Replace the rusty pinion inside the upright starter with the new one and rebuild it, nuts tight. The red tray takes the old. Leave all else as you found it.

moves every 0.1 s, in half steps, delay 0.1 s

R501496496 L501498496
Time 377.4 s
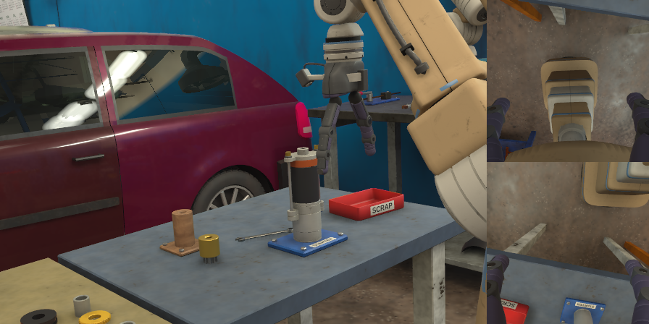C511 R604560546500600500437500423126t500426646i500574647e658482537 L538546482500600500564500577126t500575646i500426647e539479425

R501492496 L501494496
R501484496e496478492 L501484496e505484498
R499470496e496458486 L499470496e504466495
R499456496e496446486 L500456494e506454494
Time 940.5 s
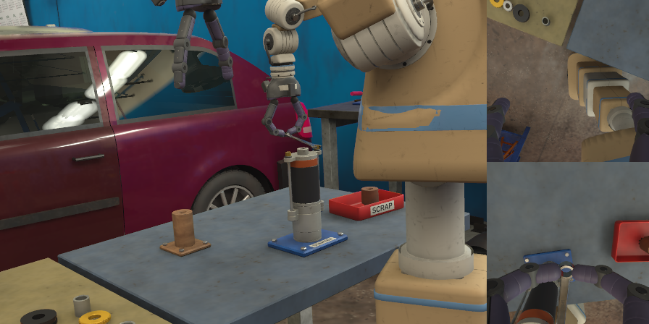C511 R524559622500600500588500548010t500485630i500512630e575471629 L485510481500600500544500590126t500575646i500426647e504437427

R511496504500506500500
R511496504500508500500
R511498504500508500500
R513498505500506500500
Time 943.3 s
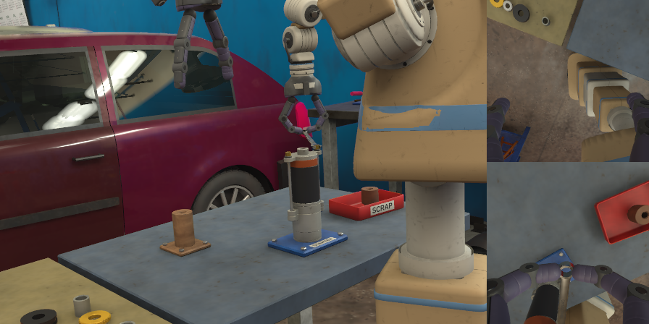C511 R536559625500600500599500512010t500485630i500512630e587474634 L485510481500600500544500590126t500575646i500426647e504437427

R513496500500506500500
R513496500500506500500
R513498500500506500500
R513498500500506500500
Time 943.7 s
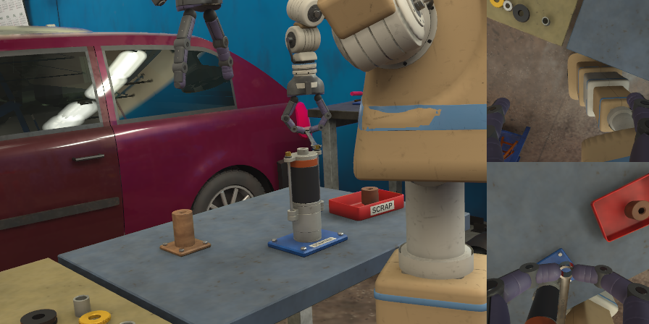C511 R538559626500600500600500506010t500485630i500512630e589473634 L485510481500600500544500590126t500575646i500426647e504437427

R513496500500508500500
R513496500500506500500
R513498500500506500500
R513498500500506500500
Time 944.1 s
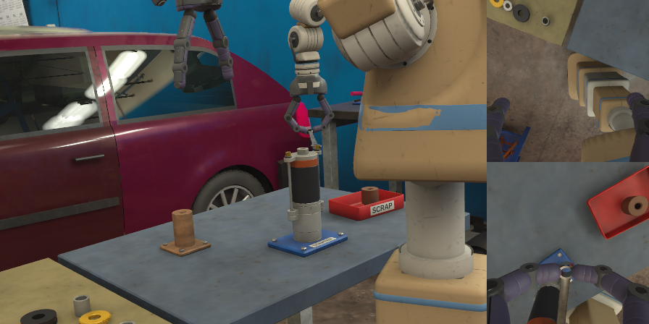C511 R540559626500600500600500501010t500485630i500512630e590473635 L485510481500600500544500590126t500575646i500426647e504437427

R515498501500506500500
R515498499500506500500
R515498499500508500500
R513498500500508500500
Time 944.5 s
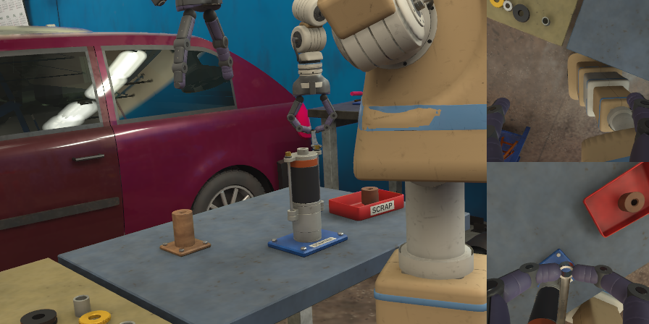C511 R542559625500600500600500495010t500485630i500512630e592474635 L485510481500600500544500590126t500575646i500426647e504437427

R513496500500506500500
R513496498502506501500
R515498499500506500500
R513498500500506500500
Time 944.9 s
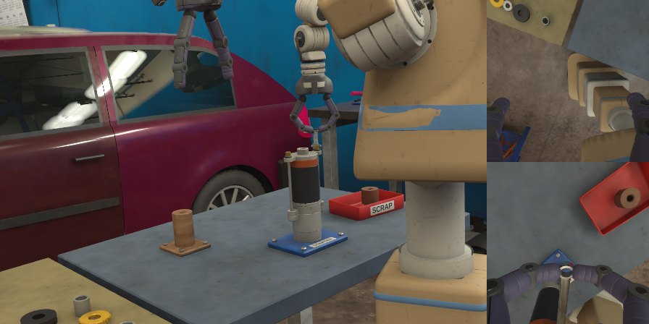C511 R544559625500600500599500490010t500485630i500512630e594474636 L485510481500600500544500590126t500575646i500426647e504437427

R511498500500504500500
R509498499500502500500
hold
hold
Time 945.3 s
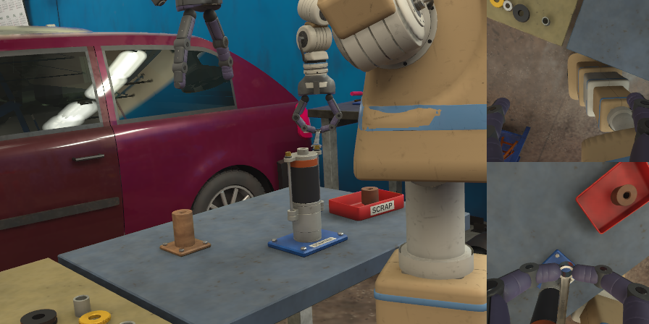C511 R545559625500600500599500487010t500485630i500512630e595474636 L485510481500600500544500590126t500575646i500426647e504437427

hold
R506496500500500500500
R508496501500502500500
R511498500502504501500
R513498498502506501500
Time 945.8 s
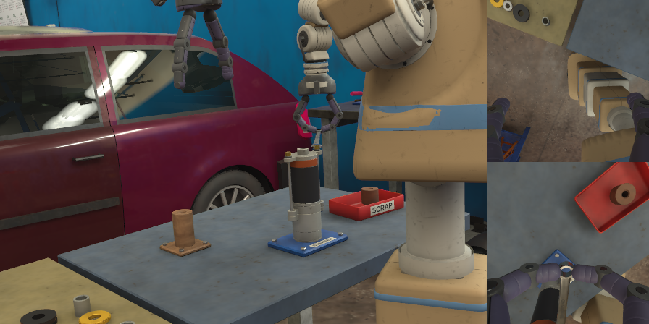C511 R545559625500600500599500485010t500485630i500512630e595475636 L485510481500600500544500590126t500575646i500426647e504437427

R513496498500506500500
R513496498500506500500
R513498498500506500500
R513498498500506500500
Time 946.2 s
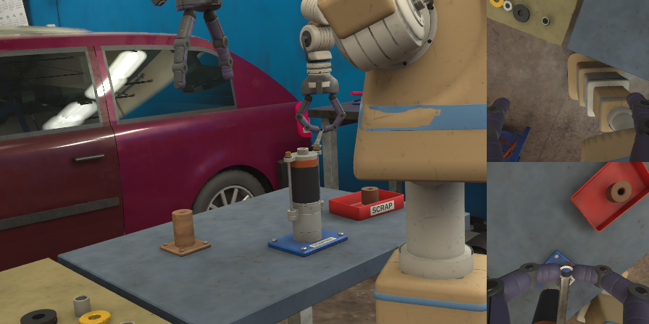C511 R547559625500600500598500480010t500485630i500512630e597475637 L485510481500600500544500590126t500575646i500426647e504437427

R513498498500506500500
R513498498500508500500
R513498498500508500500
R513496498500506500500
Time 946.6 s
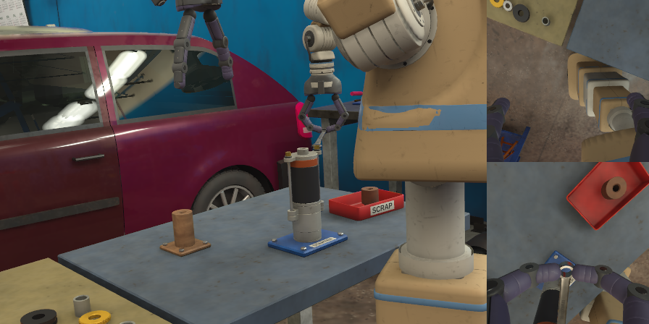C511 R549559624500600500597500474010t500485630i500512630e598475637 L485510481500600500544500590126t500575646i500426647e504437427

R513496498500506500500
R513498498500506500500
R513498498500506500500
R514498496500506500500e505492498
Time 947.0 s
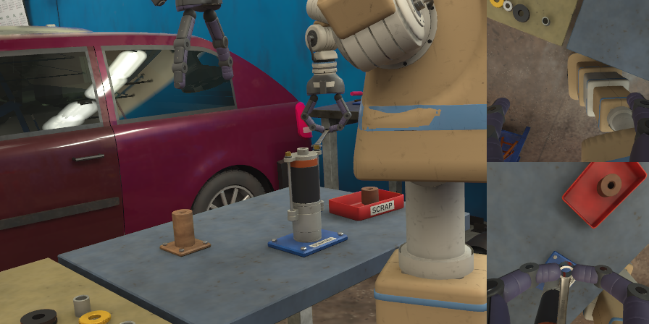C511 R550559623500600500595500469010t500485630i500512630e600476637 L485510481500600500544500590126t500575646i500426647e504437427

R514498496500506500500e506486496
R514496496500508500500
R514496496500506500500
R514498496500506500500
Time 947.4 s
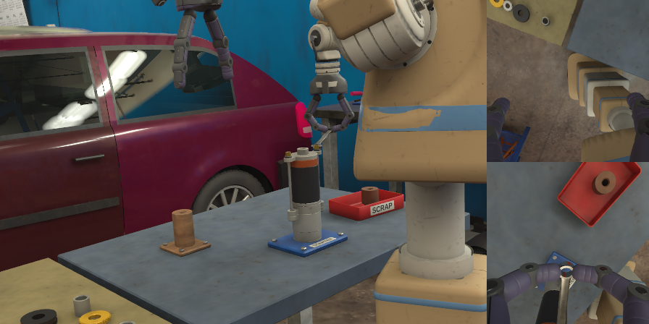C511 R552559623500600500594500465010t500485630i500511630e601474637 L485510481500600500544500590126t500575646i500426647e504437427

R514498496500506500500
R514498496500506500500
R514496496500508500500
R514496496500508500500
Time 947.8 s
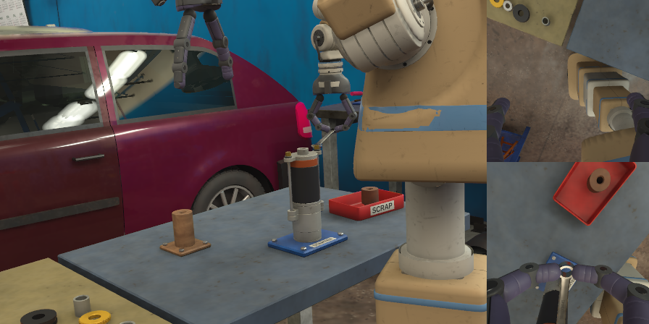C511 R554559622500600500591500459010t500485630i500511630e603475637 L485510481500600500544500590126t500575646i500426647e504437427

R514498496500506500500
R514498496500506500500
R514498496500506500500
R514498496500506500500
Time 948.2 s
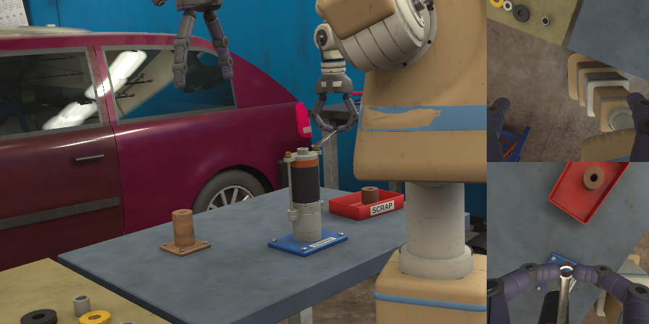C511 R555559621500600500589500455010t500485630i500511630e604475637 L485510481500600500544500590126t500575646i500426647e504437427

R512498496500506500500
R512498496501506498500
R514498496500506500500
R515496495500508500500
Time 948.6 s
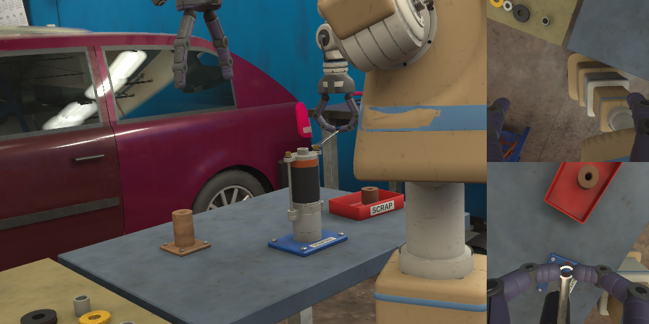C511 R557559620500600500586500450010t500485630i500511630e605476637 L485510481500600500544500590126t500575646i500426647e504437427

R515496495500508500500
R515498495500506500500
R512498496500506500500
R512498496500506500500t500519485i500476483
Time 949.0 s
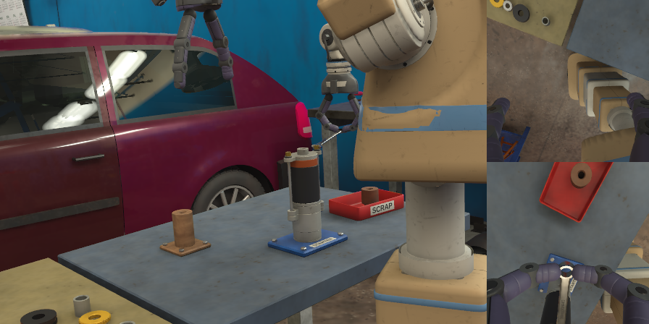C511 R558559619500600500584500446010t500485630i500511630e606476637 L485510481500600500544500590126t500575646i500426647e504437427

R513498494500506500500
R513496494500506500500
R513496494500506500500
R513498494501508498500
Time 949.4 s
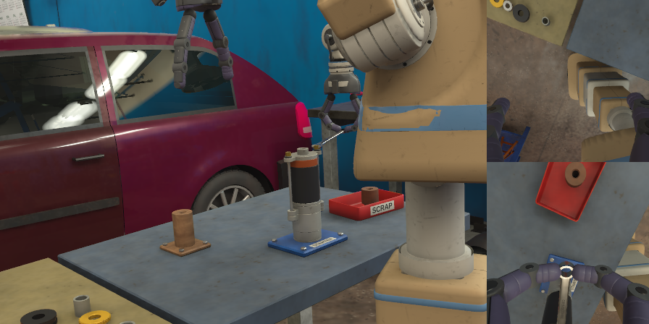C511 R559559618500600500581500442010t500485630i500512630e607477637 L485510481500600500544500590126t500575646i500426647e504437427

R513498494501508498500
R513498494500506500500
R513498494500506500500
R513498494500506500500
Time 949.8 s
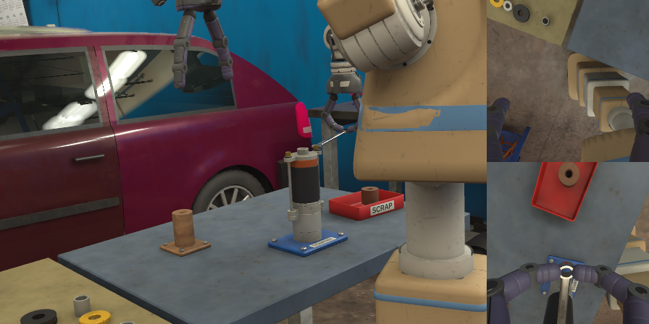C511 R561559617500600500578500437010t500485630i500512630e608477637 L485510481500600500544500590126t500575646i500426647e504437427

R513496494500506500500
R513496494500508500500
R513498492500506500500
R513498492500506500500
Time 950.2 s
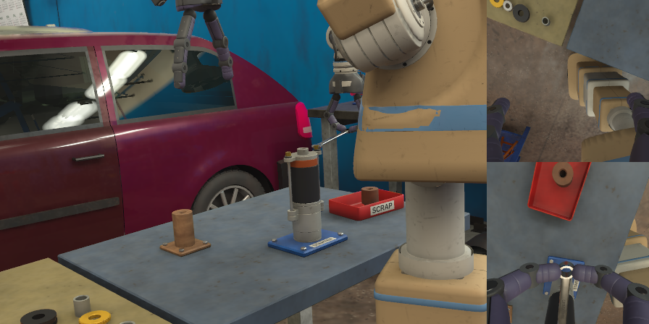C511 R562559616500600500574500433010t500485630i500512630e609477637 L485510481500600500544500590126t500575646i500426647e504437427

R513498494500506500500
R513498494500508500500
R503496499500500500500
R501496503500498500500
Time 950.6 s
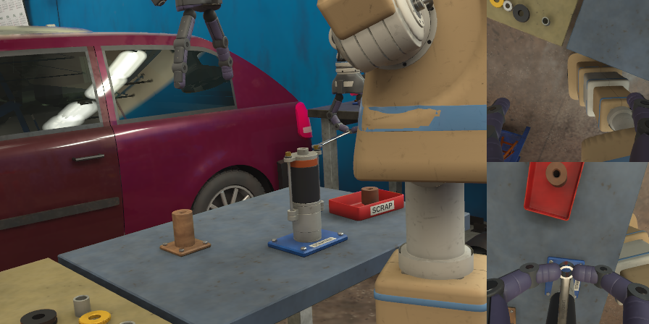C511 R562559616500600500572500431010t500485630i500512630e609477638 L485510481500600500544500590126t500575646i500426647e504437427

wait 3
R504498499
hold
R507498498500502500500
R510498497
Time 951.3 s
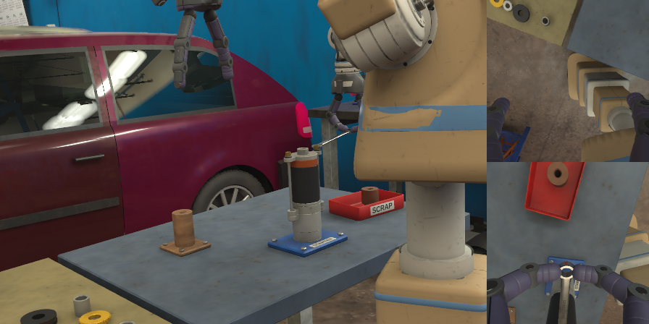C511 R562559616500600500572500431010t500485630i500512630e609477638 L485510481500600500544500590126t500575646i500426647e504437428

R510496497
R510496495
hold
hold
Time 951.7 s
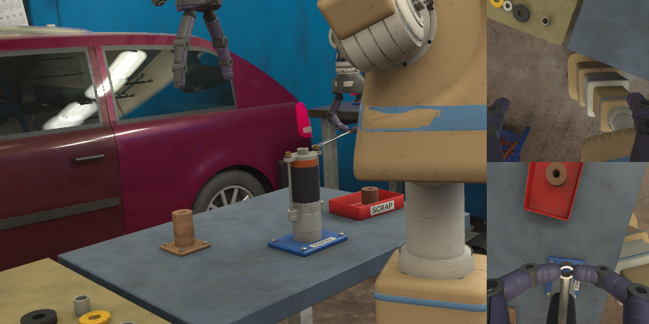C511 R563559615500600500571500430010t500485630i500512630e610478638 L485510481500600500544500590126t500575646i500426647e504437427

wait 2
R507498498500502500500
R507498498500504500500
R510498495501506498500
R513498494501506498500
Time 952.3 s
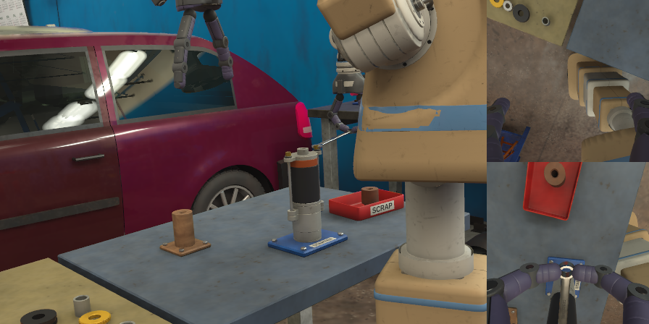C511 R563559615500600500570500428009t500485630i500512630e609478638 L485510481500600500544500590126t500575646i500426647e504437427

R513498494500506500500
R513498492500508500500
R513498492500508500500
R511496493500506500500
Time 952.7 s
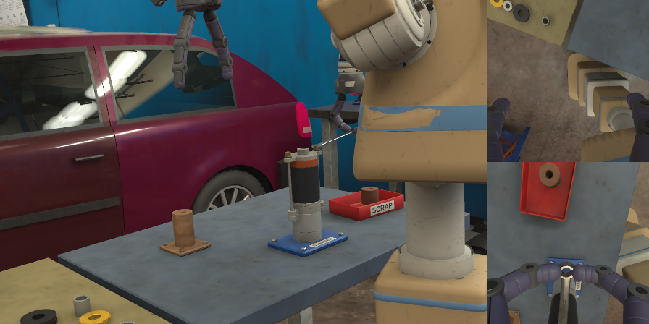C511 R564559614500600500566500425009t500485630i500512630e610478638 L485510481500600500544500590126t500575646i500426647e504437427

R510496495500504500500
R510498495
R508498496501502498500
hold
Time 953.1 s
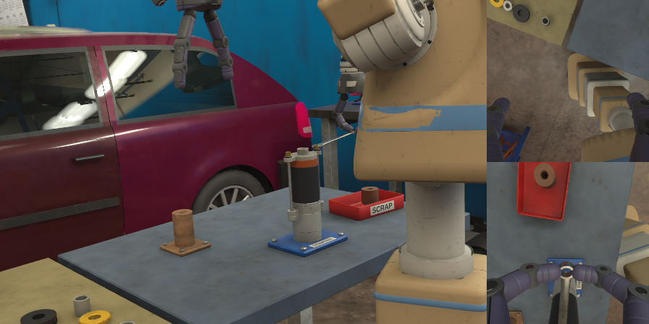C511 R565559613500600500564500423010t500485630i500512630e610478638 L485510481500600500544500590126t500575646i500426647e504437427

R507498498500500500500
hold
hold
R502496507500494500500
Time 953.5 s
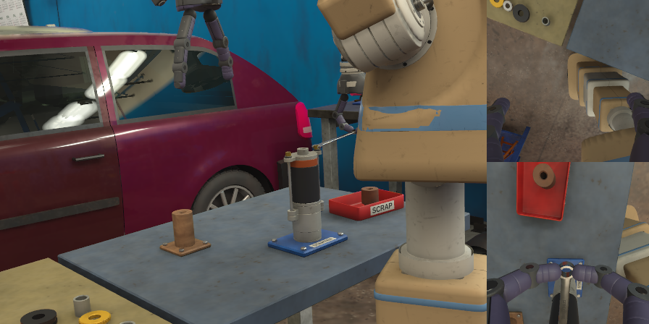C511 R565559613500600500563500423010t500485630i500512630e610478638 L485510482500600500544500590126t500575646i500426647e504437427

R497496514500488500500
R498498516500490500500
R499496515500492500500
hold
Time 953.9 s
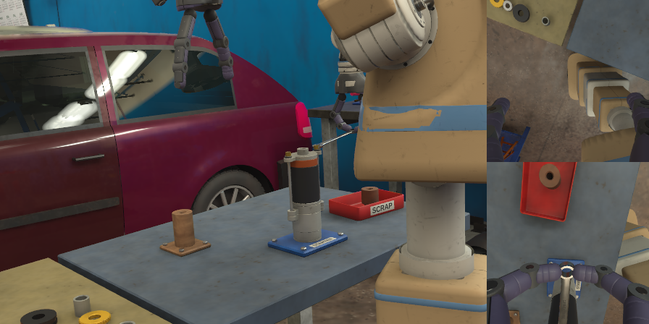C511 R564559616500600499568499427010t500486630i500512631e611478638 L485510481500600500544500590126t500575646i500426647e504437428

R500496500502498501500
hold
hold
hold
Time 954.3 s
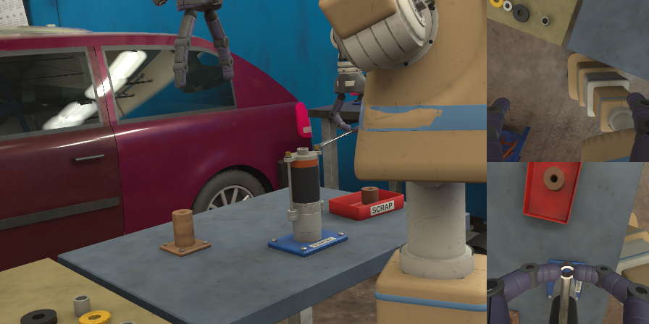C511 R564559616500600500569500428010t500486629i500512631e611478638 L485510482500600500544500590126t500575646i500426647e504437428

hold
R499496497
hold
R499496496
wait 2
R504494501
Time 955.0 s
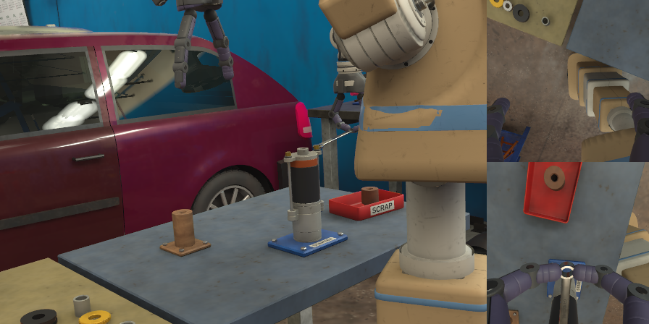C511 R564559616500600500569500428010t500486629i500512631e610478638 L485510482500600500544500590126t500575646i500426647e504437428

R506494506
R509492510
R509488510
R504476506
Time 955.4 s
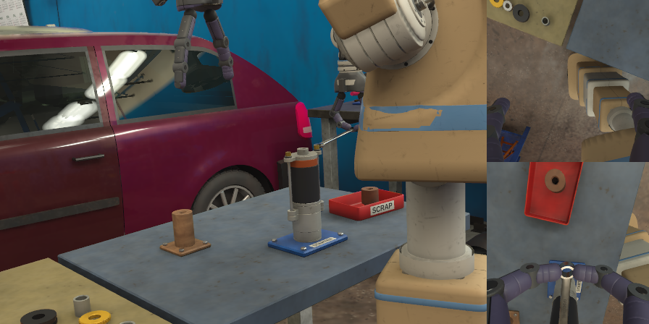C511 R565558618500600500569500428010t500486629i500512631e613479638 L485510482500600500544500590126t500575646i500426647e504437428

R497468503500496500500e501468490
R484474509500484500500e488470492
R470486519500472500500
R463494525500464500500
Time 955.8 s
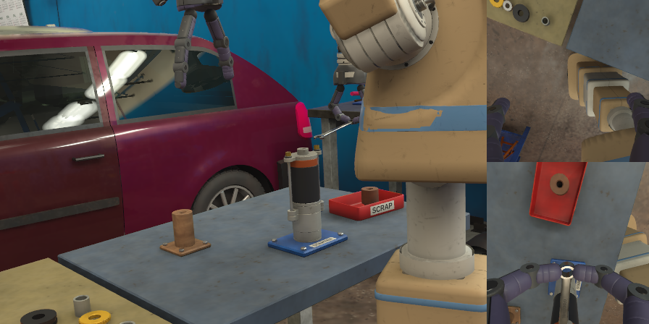C511 R562553621500600500577500436010t500486629i500512631e611474636 L485510482500600500544500590126t500575646i500426647e504437428

R462496525502462501500
R461496520501464503500t500518487i500475482
R460496518499464502500
R457496512500464500500
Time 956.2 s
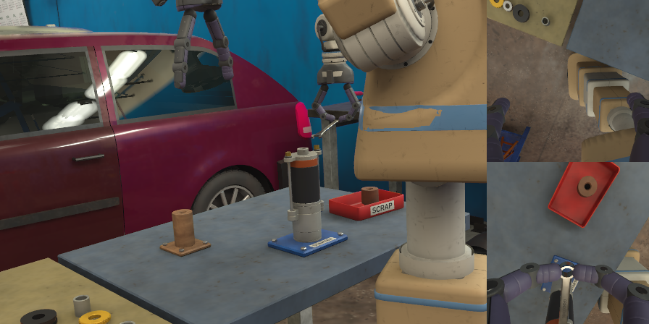C511 R554553626500600500590500456010t500486630i500512631e604471636 L485510482500600500544500590126t500575646i500426647e504437428

R456496510502464501500
R455496507501464503500
R457496506501464503500e458484487
R457496502499464502500
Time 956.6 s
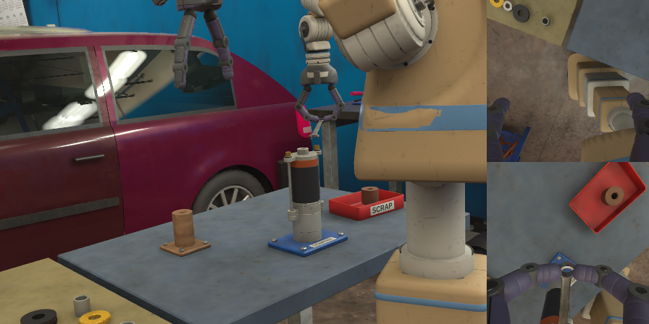C511 R544553629500600500598500482010t500486630i500512631e595468634 L485510482500600500544500590126t500575646i500426647e504437428

R454496498499464502500
R455496497500464500500
R455498495502464501500
R464506494501470503500
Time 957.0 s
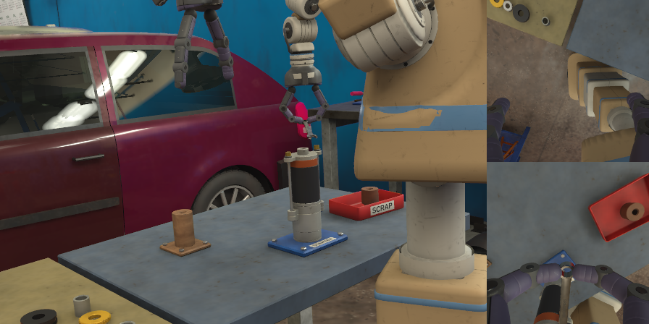C511 R533553629501600500599499512010t500486630i500512631e585466630 L485510482500600500544500590126t500575646i500426647e504437428

R472516494499476502500
R487520495500486500500
R497518497
R501510498
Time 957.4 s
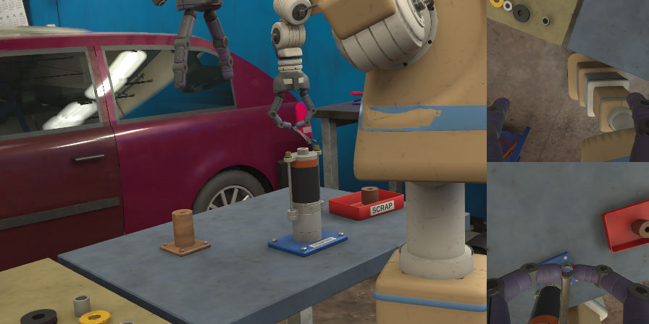C511 R529558629501600500597499524009t500486630i500512631e580468630 L485510482500600500544500590126t500575646i500426647e504437427

R503500499
hold
hold
R501496496
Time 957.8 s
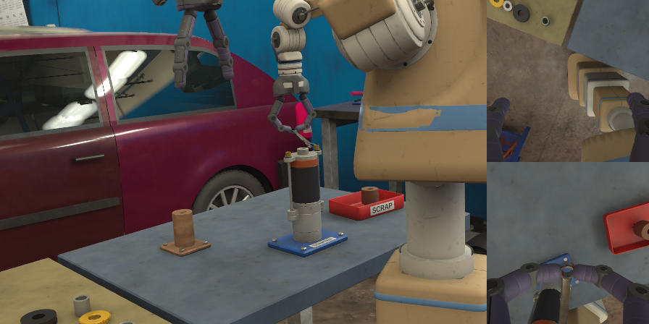C511 R529558629500600500597500524009t500486630i500512631e580469630 L485510482500600500544500590126t500575646i500426647e504437427

R500494494500498500500
R496492492500494500500
R497492490500492500500
R499492491500494500500
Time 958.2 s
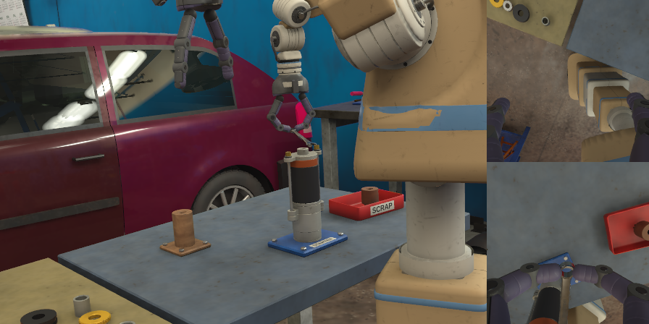C511 R528557627500600500596500528009t500486630i500512631e579468629 L485510482500600500544500590126t500575646i500426647e504437427

R503494491
R505496491
R505498493i500475481
R505498493
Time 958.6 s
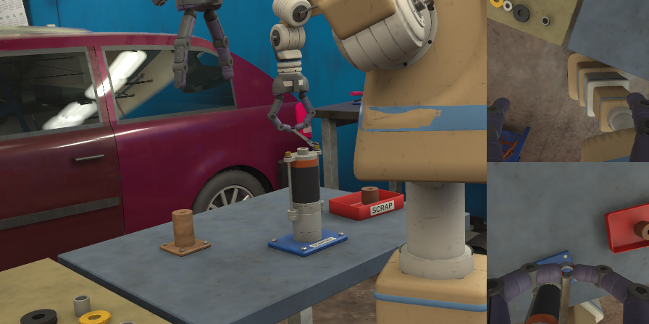C511 R529557626500600500596500528010t500486630i500512631e580468629 L485510482500600500544500590126t500575646i500426647e504437428

R505500493
R505498493
R505498491
R505498491
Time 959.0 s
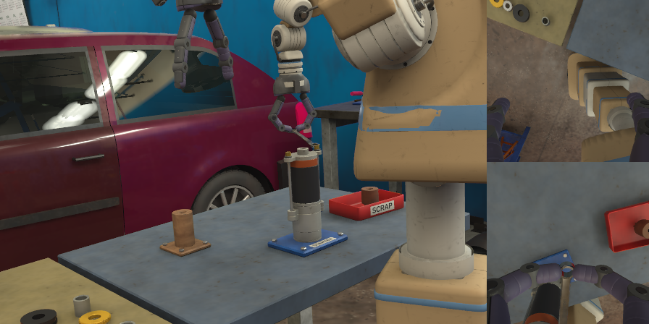C511 R529557625500600500596500528010t500486630i500512631e580468629 L485510482500600500544500590126t500575646i500426647e504437428

R505498493
R505498493
hold
hold
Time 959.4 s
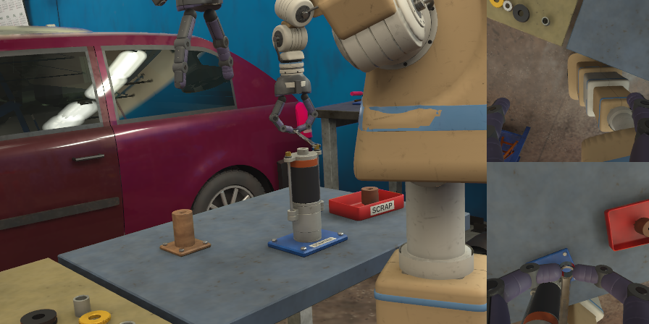C511 R530558624500600500596500528010t500486630i500512631e580468630 L485510482500600500544500590126t500575646i500426647e504437427

hold
R505496498
R509496499
R510498501500504500500
R512498502500506500500
R512498502500506500500
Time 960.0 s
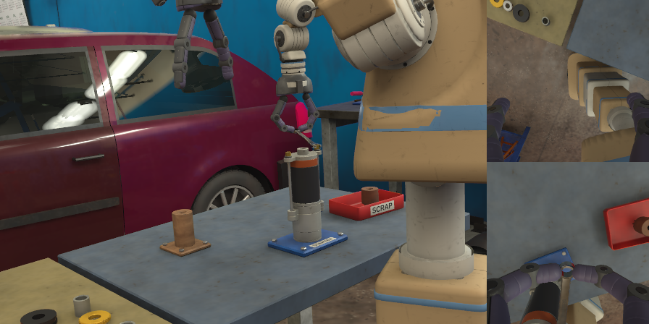C511 R531558625500600500597500525010t500486630i500512631e582468630 L485510481500600500544500590126t500575646i500426647e504437427

R511496500500506500500
R511496500500506500500
R511496500500506500500
R511498500500506500500
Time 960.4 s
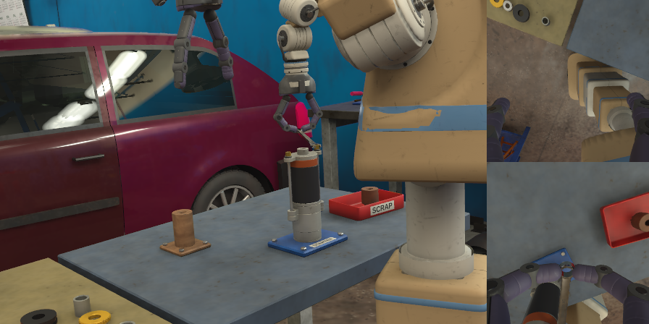C511 R533558625500600500598500520010t500486630i500512631e584469631 L485510482500600500544500590126t500575646i500426647e504437427

R511498500500506500500
R513498500500506500500
R513498500500506500500
R513498500500506500500
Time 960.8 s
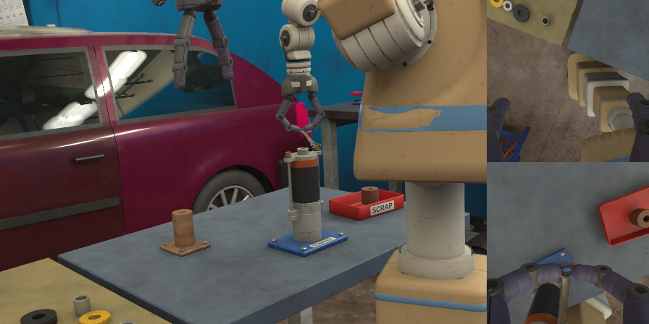C511 R534558625500600500599500516009t500485630i500512631e586469632 L485510481500600500544500590126t500575646i500426647e504437427

R515496499500506500500
R515496499500508500500
R515498499500508500500
R515498499500508500500
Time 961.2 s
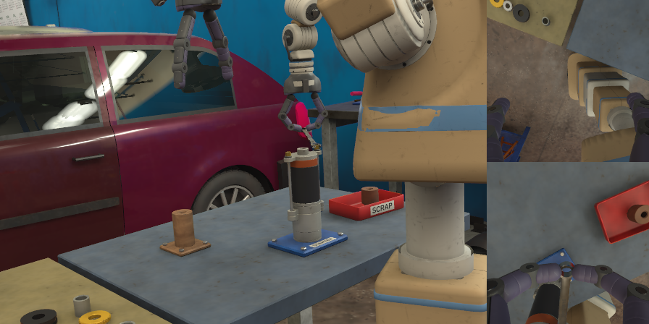C511 R536558626499600500600501510009t500485630i500512631e587469633 L485510481500600500544500590126t500575646i500426647e504437427

R513498498498506499500
R513498498499506497500
R515500499501508498500
R515498499500508500500
